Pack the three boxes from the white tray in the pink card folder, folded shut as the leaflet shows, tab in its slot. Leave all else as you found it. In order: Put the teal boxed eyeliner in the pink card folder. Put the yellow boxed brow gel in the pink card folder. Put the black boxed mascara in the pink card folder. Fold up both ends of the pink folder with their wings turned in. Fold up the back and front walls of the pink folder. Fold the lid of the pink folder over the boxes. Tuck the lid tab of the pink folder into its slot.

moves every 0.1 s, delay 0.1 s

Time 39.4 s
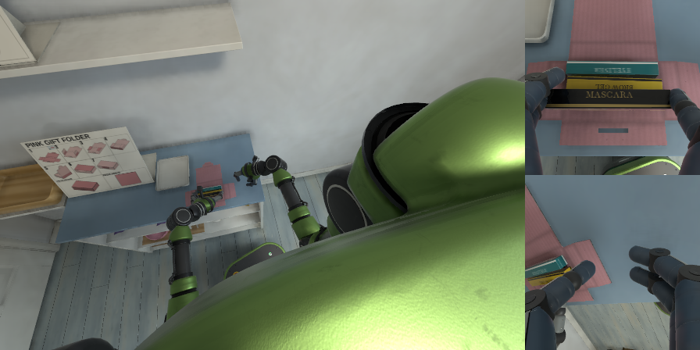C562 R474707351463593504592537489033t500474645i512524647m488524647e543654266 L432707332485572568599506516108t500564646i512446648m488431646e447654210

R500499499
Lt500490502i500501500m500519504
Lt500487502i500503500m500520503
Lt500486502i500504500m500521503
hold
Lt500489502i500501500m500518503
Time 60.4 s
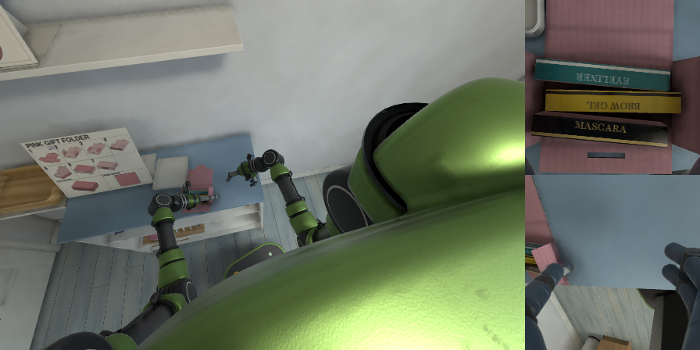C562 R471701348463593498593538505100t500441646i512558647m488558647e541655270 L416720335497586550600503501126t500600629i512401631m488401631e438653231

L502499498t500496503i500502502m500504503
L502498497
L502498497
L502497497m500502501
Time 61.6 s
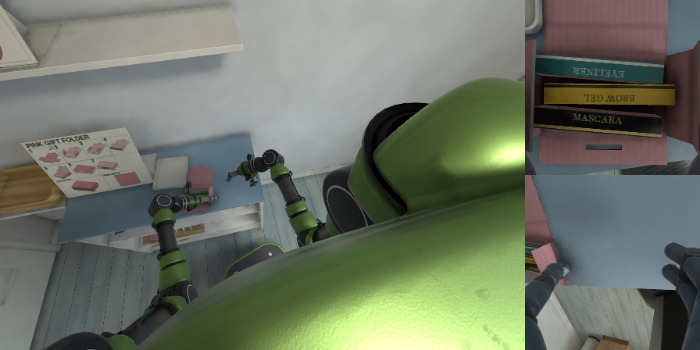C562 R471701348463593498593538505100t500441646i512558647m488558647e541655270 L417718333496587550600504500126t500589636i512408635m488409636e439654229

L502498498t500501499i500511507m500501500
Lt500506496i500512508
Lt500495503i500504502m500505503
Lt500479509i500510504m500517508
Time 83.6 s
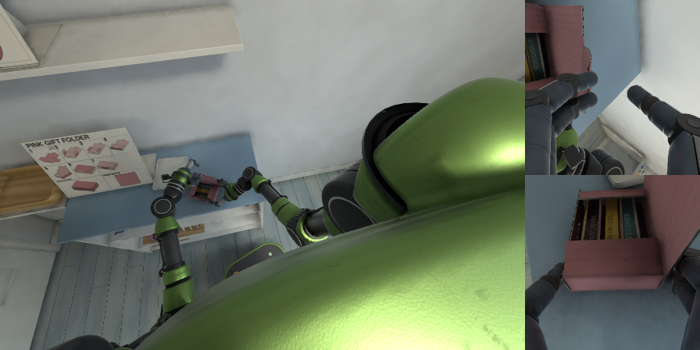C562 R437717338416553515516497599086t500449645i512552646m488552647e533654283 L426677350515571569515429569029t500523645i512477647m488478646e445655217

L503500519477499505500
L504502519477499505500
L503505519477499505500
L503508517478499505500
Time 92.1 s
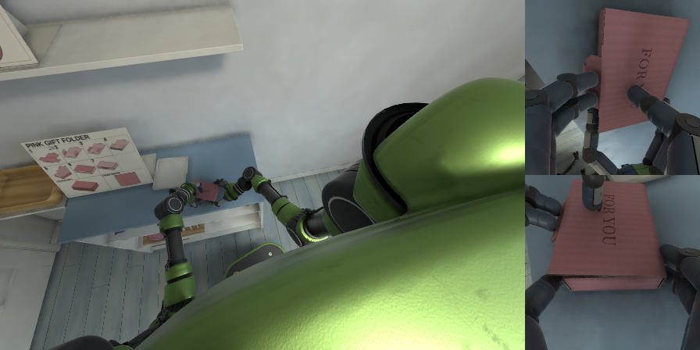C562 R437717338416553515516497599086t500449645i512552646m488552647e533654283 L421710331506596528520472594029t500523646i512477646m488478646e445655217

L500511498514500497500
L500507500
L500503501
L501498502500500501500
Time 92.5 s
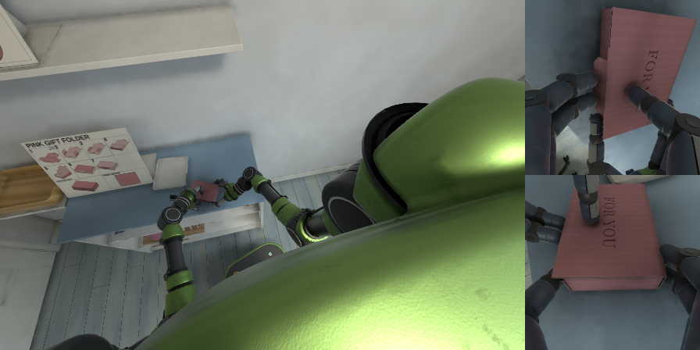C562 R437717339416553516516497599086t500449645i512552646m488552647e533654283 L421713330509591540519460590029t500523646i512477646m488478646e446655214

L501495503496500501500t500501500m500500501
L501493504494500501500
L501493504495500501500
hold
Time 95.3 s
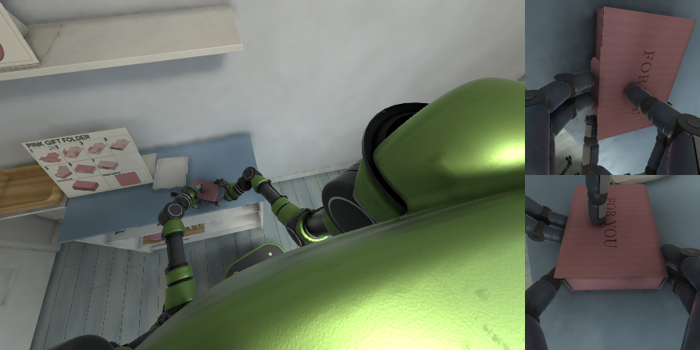C562 R436718339416552516517496599087t500449646i512553646m488553647e533654284 L421713333507594535519465591030t500523645i512475647m488475647e445655218

Rt500522499i500481500m500476499 L501505504t500496499i500505498m500506498
Rt500521499 L502504505
Ri500482500 L501503502i500505499m500506499
L500501496
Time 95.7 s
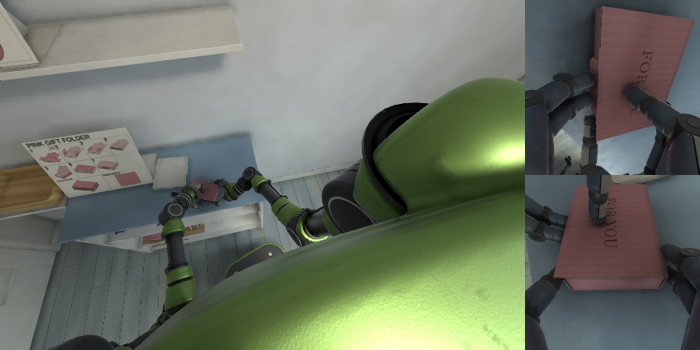C562 R437717339416552516517497599086t500450646i512553646m488553647e533654284 L421713333507593535519464591030t500521644i512474646m488474646e445655218

L499499491500500500500
L499496490501500499500
L499495491
L500496494501500500500t500496499i500503499m500503499
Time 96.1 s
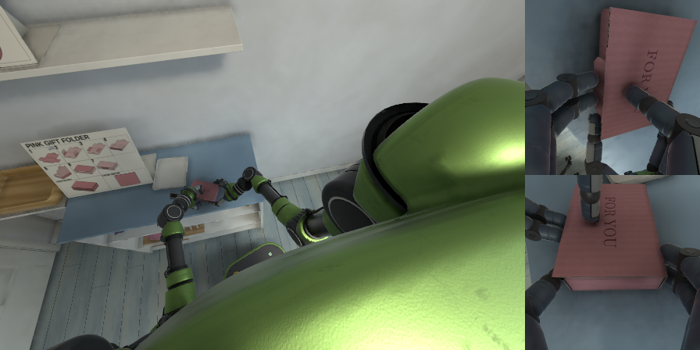C562 R437717338416553516517497599086t500450646i512553646m488553647e533654283 L421712331508593536519463591025t500520644i512478646m488478646e446655216

Rt500520499i500484500m500478500 Li500502500m500503500
L500499499t500498500i500502500m500502500
hold
Lt500500501m500501500
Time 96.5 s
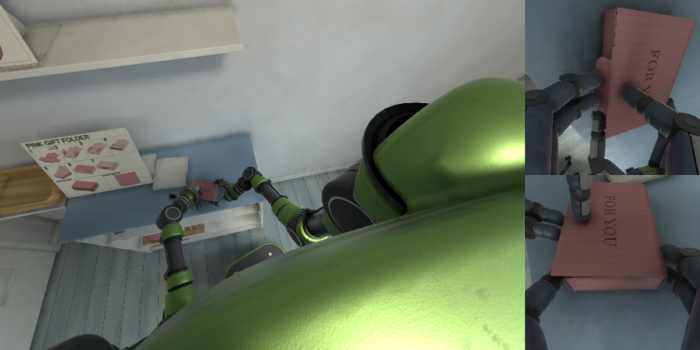C562 R437717339416553516517497599086t500450646i512553646m488553647e533654283 L421712330507593536519463591020t500518644i512480646m488481646e446655214

L500500500501500500500t500501501i500500501
L501500501503500499500
L501501502506500498500
L501501502507500498500
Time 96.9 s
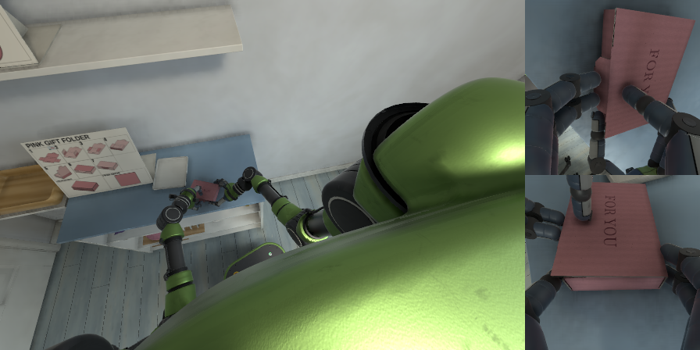C562 R437717339416553516517497599086t500450646i512553646m488553647e533654283 L421712330508592539519460590021t500518645i512480647m488480646e446655214

L500501502507499499500
Lt500501500
Lt500505501i500498500m500497500
Li500497500
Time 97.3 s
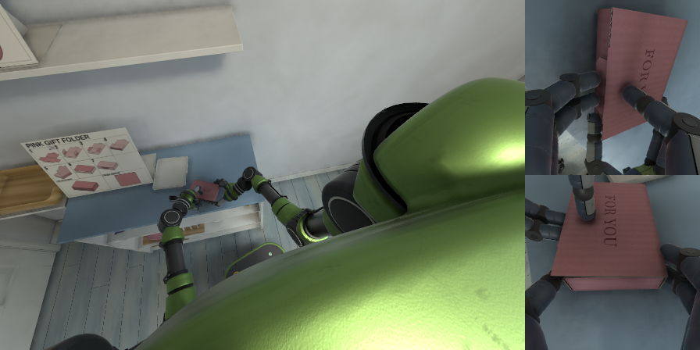C562 R437717339416553516517497599086t500450646i512553646m488553647e533654283 L421712331509589544518455587023t500520645i512479647m488480646e447655213

Lm500497501
Li500498500m500498500
Lm500499500
hold
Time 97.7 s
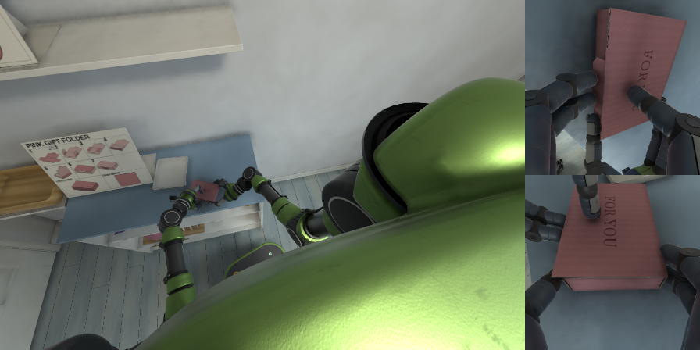C562 R437717339416553516517497599086t500450646i512553646m488553647e533654283 L421712331509589544518455587030t500523646i512476647m488476647e447655213

hold
L502500500
Li500501500
hold
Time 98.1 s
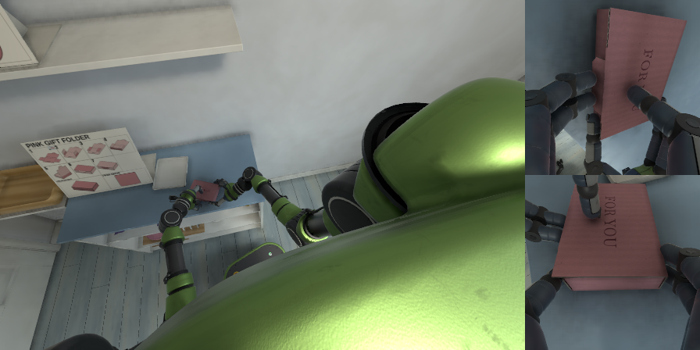C562 R437717339416553516517497599086t500450646i512553646m488553647e533654283 L421712331509589544518455587030t500523646i512476647m488476647e447655213

Lm500501501
Lm500502500
Li500502499
hold
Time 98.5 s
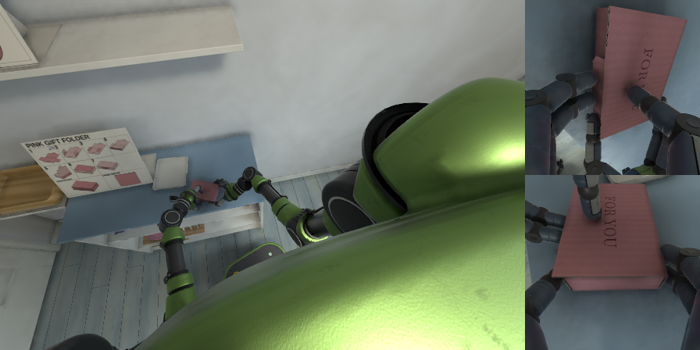C562 R437717339416553516517497599086t500450646i512553646m488553647e533654283 L421712331509589544518455587029t500523646i512477647m488477647e447655213

hold
Lm500502500
hold
L500499500
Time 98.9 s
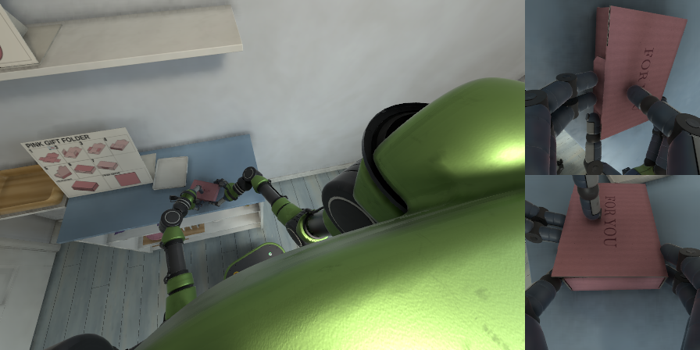C562 R437717339416553516517497599086t500450646i512553646m488553647e533654283 L421712331509589544518455587029t500523646i512477646m488477647e447655213

L500498500
L500497500
L501498501i500501501
hold
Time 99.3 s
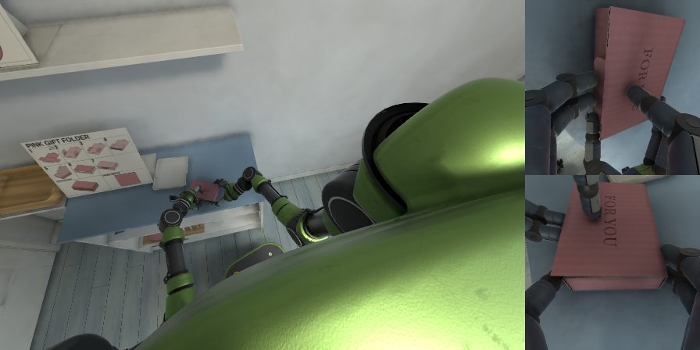C562 R437717339416553516517497599086t500450646i512553646m488553647e533654283 L421712331509589544518455587029t500523646i512477646m488477647e447655213

L501499502
Li500502500m500502499
hold
hold
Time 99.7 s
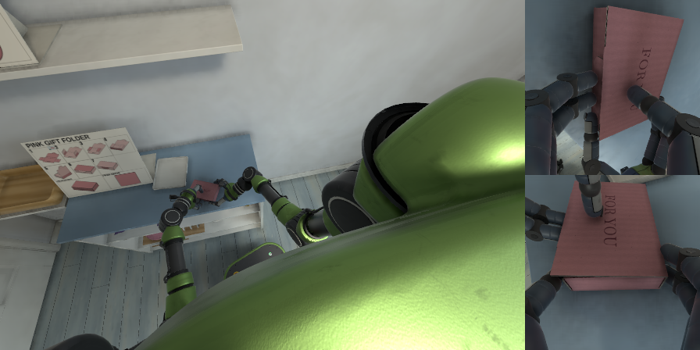C562 R437717339416553516517497599086t500450646i512553646m488553647e533654283 L421711332508589544518455587029t500523646i512477647m488477647e447655213

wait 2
L501501500i500502499
L501502500
L501503500
hold
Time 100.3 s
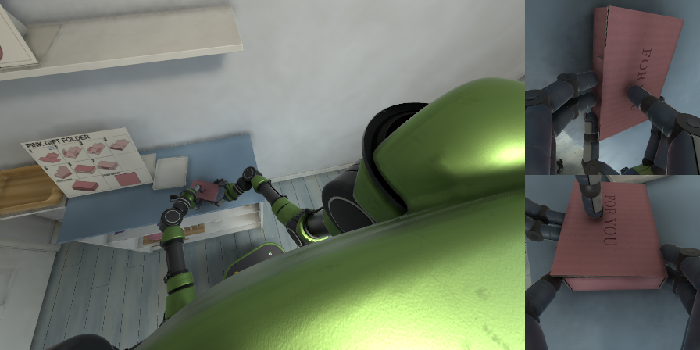C562 R437717339416553516517497599086t500450646i512553646m488553647e533654283 L422712332508589544518455587028t500523646i512478647m488477646e447655213

L501503501499501500500
L501503501498500500500i500501500
L501504502497500500500
L501504502496500501500
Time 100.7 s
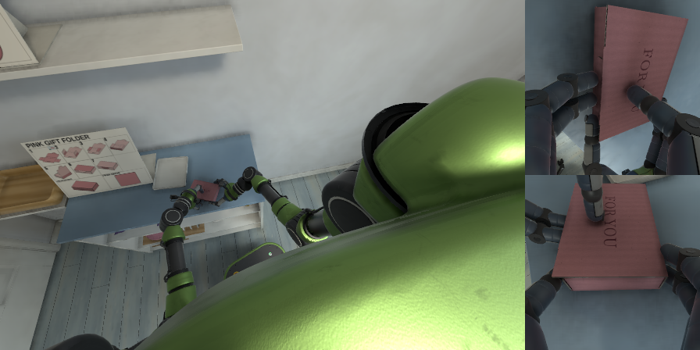C562 R437717339416553516517497599086t500450646i512553646m488553647e533654283 L422713332509590543518456588028t500523646i512478646m488478646e447655214

L501505503495500501500
L501505503494500501500i500501500
L501506503494500501500t500501500m500502500
L501506503495500501500
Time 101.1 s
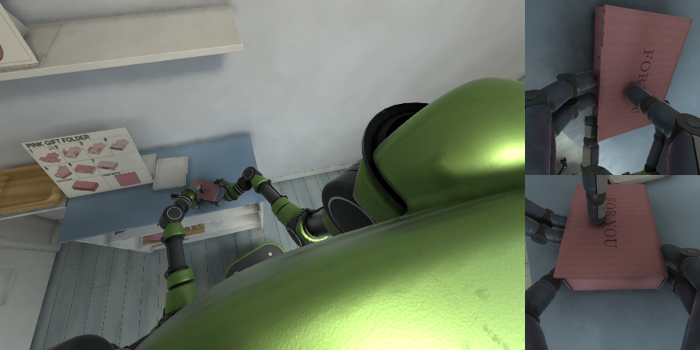C562 R437718339416553516517497599086t500450646i512553646m488553647e533654283 L422713333508592539519460590028t500522645i512477647m488477647e446655216

L501505503t500502501
L501504504t500503502i500503499
L501504504m500504499
L501504503t500504502
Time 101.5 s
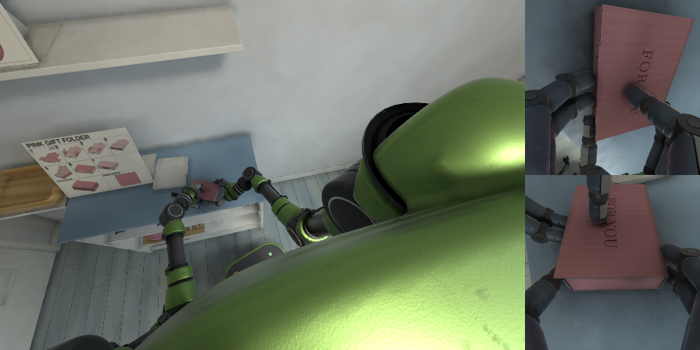C562 R437718339416552516517497599086t500450646i512553646m488553647e533654284 L422713333508593537519463591028t500521644i512476647m488476647e445655218

L500502498t500505502i500505498m500505499
L499500493t500506503m500506499
L499498490i500505499m500506499
L499495489500500500500m500505499
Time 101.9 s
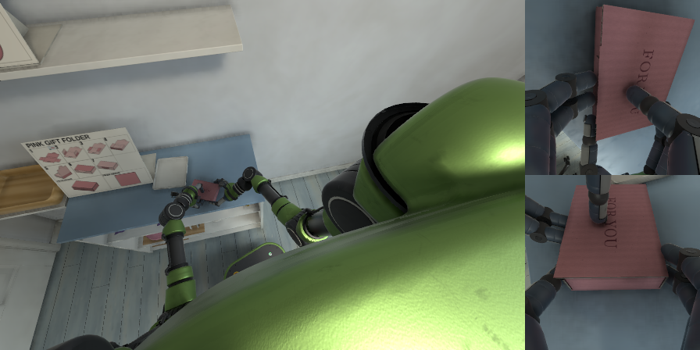C562 R437717339416552516517497598086t500450646i512553646m488553647e533654283 L422713333507593536519463591029t500523645i512477646m488477647e445655217

L499495491501500500500i500500501m500500499
Li500498501m500498500
Lt500497499
Lt500497498m500497501
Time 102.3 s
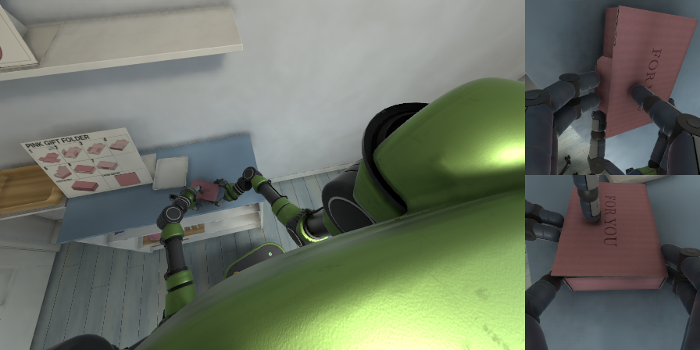C562 R437717339416553516517497599086t500450646i512553646m488553647e533654283 L421712330507593537519463591030t500527647i512479646m488480646e446655214

Li500499500
Lm500499500
Lt500499500
Lt500503500i500496500m500497500
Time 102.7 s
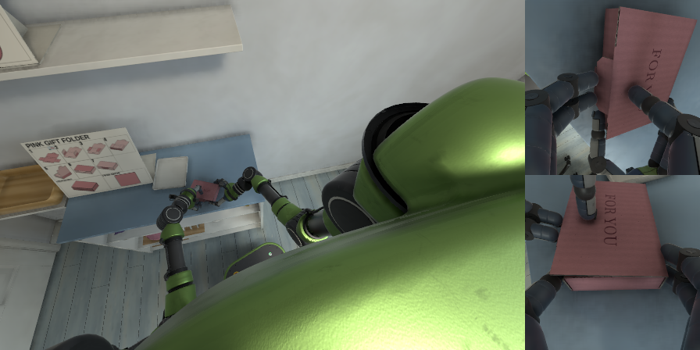C562 R437717338416553516517497599086t500450646i512553646m488553647e533654283 L421712330507593537519463591029t500524645i512478647m488478647e446655214

L499500499499500500500
L498500498500500500500t500503500m500497500
L497499495505501499500t500502500
L498500492512501497500
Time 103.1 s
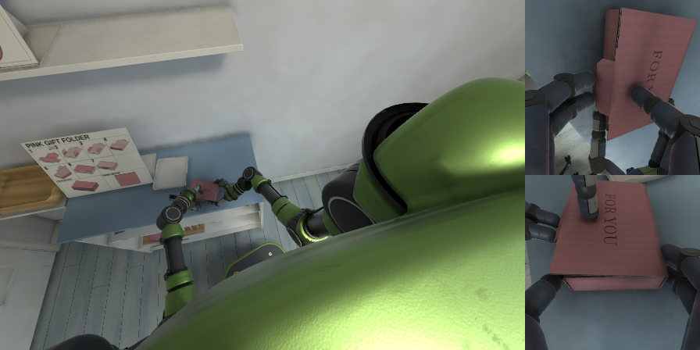C562 R437717339416553516517497599086t500450646i512553646m488553647e533654283 L421712329507593536519463591035t500527645i512475647m488475647e446655214

L498500491517500496500
L499501492519500496500
L498500494519499496500
L499500496518499496500
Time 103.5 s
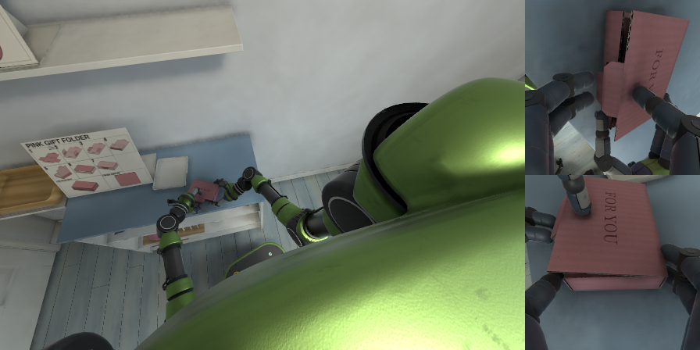C562 R437717339416553516517497599086t500450646i512553646m488553647e533654283 L420712328511586550518449584037t500528645i512474647m488474647e449654209

L499500497513499497500t500499500
hold
L500499499
Lt500499500
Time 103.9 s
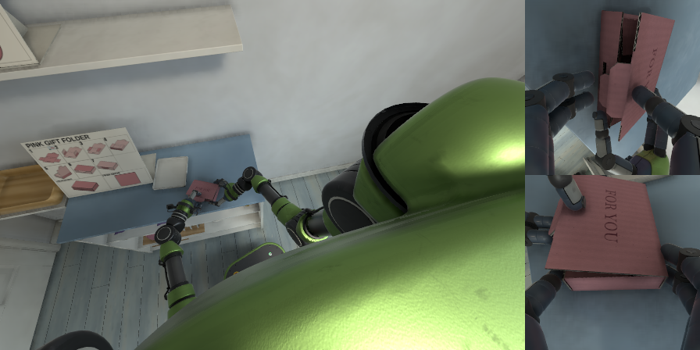C562 R437717339416553516516497599086t500450646i512553646m488553647e533654283 L420712327513577563516436575037t500528646i512474647m488474647e451654207

hold
Lt500498500
L500500501499500501500
L501500504496500501500
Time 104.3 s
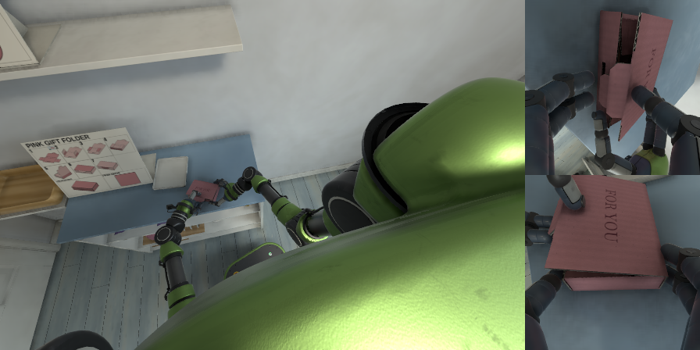C562 R437717338416553516516497599086t500450646i512553646m488553647e533654283 L420711327513576563516435575036t500527646i512474647m488474647e451654207

L502499507495500501500
L502500508
L502500507497500501500
L502501507496500501500
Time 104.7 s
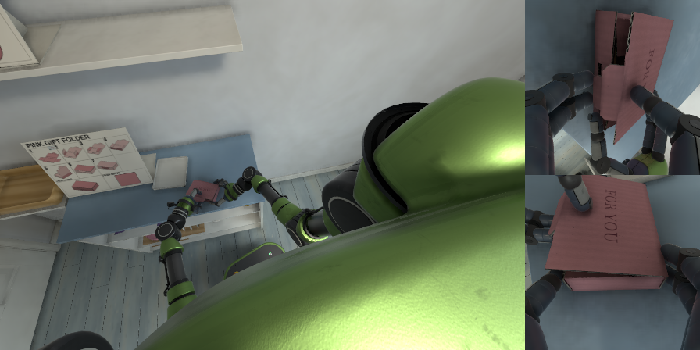C562 R437717338416553516516497599086t500450646i512553646m488553647e533654283 L420712329513579560516439577035t500526646i512474647m488474647e450654209

L503500508493500502500
L503499509491500502500t500501500
L502498508489500503500
L502497507487500503500
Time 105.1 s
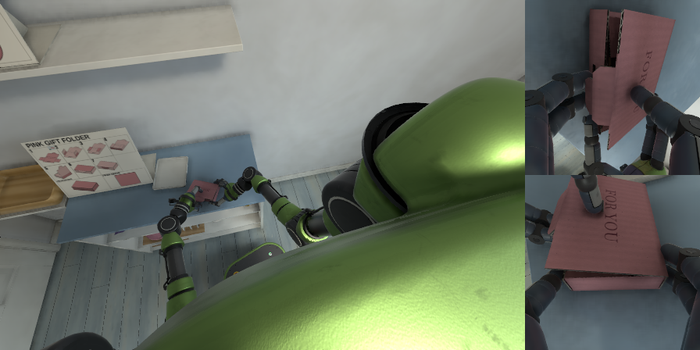C562 R437717339416553516516497599086t500450646i512553646m488553647e533654283 L421712332511584553517446583037t500527646i512473647m488473647e448654212

L501497506488500503500
Lm500501500
L500500499499500500500i500502500
L499502493508500498500t500499500m500502500
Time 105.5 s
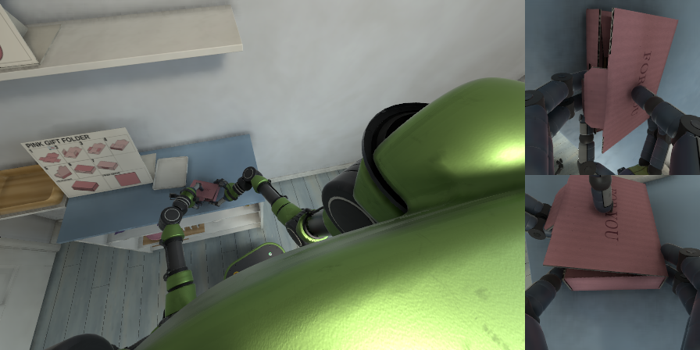C562 R437717339416553516517497599086t500450646i512553646m488553647e533654283 L421711333509589544519455587038t500528645i512473647m488473647e446655215

L498503488515500496500
L497503483519500496500m500502500
L496501484517500496500m500501500
L497500489
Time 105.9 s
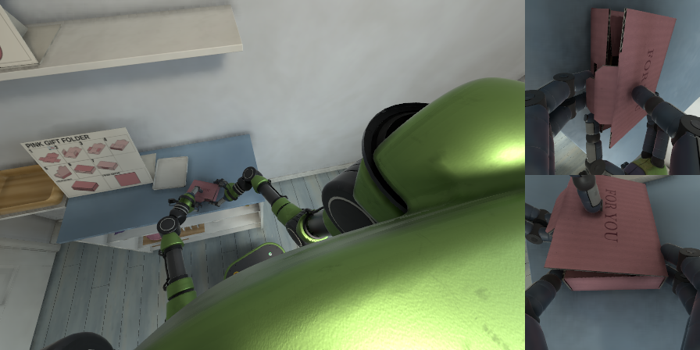C562 R437717338416553516516497599086t500450646i512553646m488553647e533654283 L421712330513581557517442579036t500528646i512474647m488475647e448654211

L498499495506499499500i500499500m500499500
hold
hold
Lt500498500
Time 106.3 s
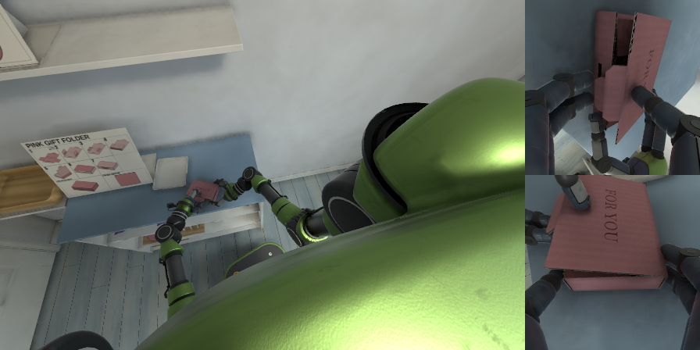C562 R437717338416553516516497599086t500450646i512553646m488553647e533654283 L420711328513577563516436575036t500527646i512474647m488474647e450654208

L500500498
L500501496503500499500
L500501495506500499500
L499500494
